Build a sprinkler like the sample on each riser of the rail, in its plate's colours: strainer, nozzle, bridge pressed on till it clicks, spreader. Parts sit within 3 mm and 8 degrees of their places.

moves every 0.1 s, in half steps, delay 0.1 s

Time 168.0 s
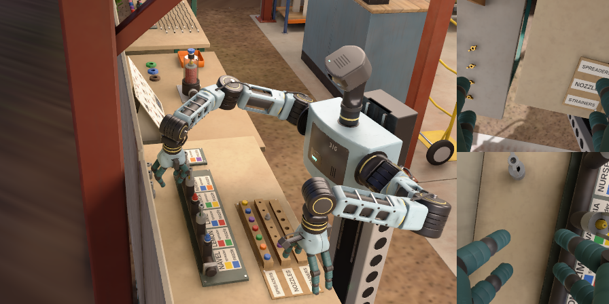C532 R461759613492598519592500540040t519472631i519528631m481528631r481472631e506706668 L558736492500600500454500589112t519566631i519434631m481434631r481566631e630703509

R469502541474542493500
R471504540474542493500e496508545
R473504543473540496500
R474504545474540498500
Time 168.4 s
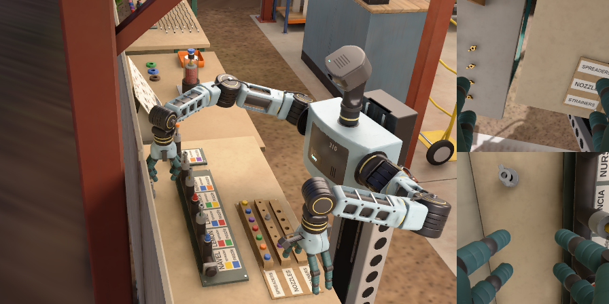C532 R456760619499600504599500516040t519472631i519528631m481528631r481472631e505708676 L558736492500600500454500589112t519566631i519434631m481434631r481566631e630703509

R476504546472540499500
R477506548473542500500
R480510549474540502500
R481512550474540502500
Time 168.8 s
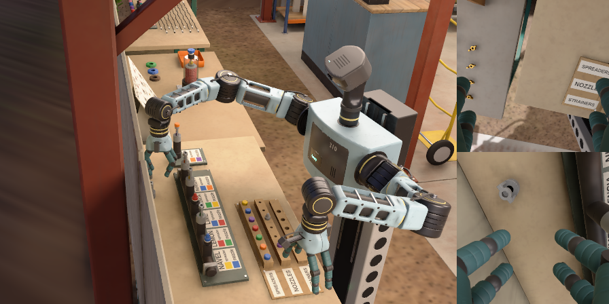C532 R452761626499599489600500492040t519472631i519528631m481528631r481472631e505710687 L558736492500600500454500589112t519566631i519434631m481434631r481566631e629703509

R482514552473540505500
R483516554474542507500
R485522553475542508500
R488532547476540510500
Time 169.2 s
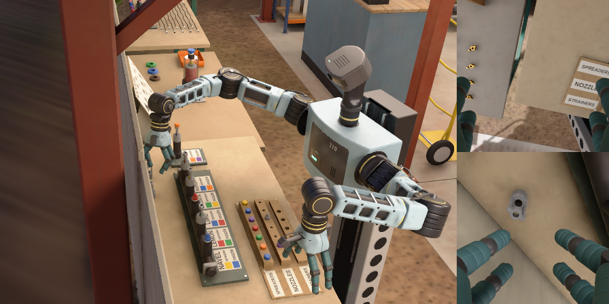C532 R448763635491596475595500468040t519472631i519528631m481528631r481472631e508713700 L558736492500600500454500589112t519566631i519434631m481434631r481566631e629703509

R488542538476538510500
R489548522480530510500
R489546505486522507500
R494534496493512504500
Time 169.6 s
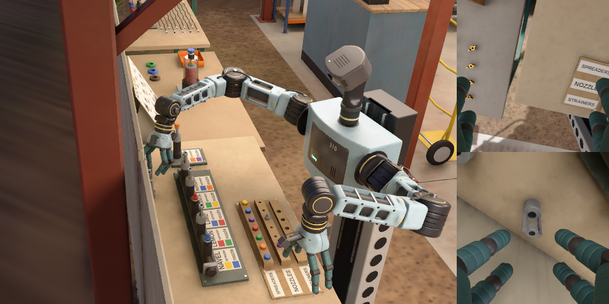C532 R445770640480592466586500449040t519472631i519528631m481528631r481472631e512717712 L558736492500600500454500589112t519566631i519434631m481434631r481566631e629703509

R498516496
hold
hold
hold
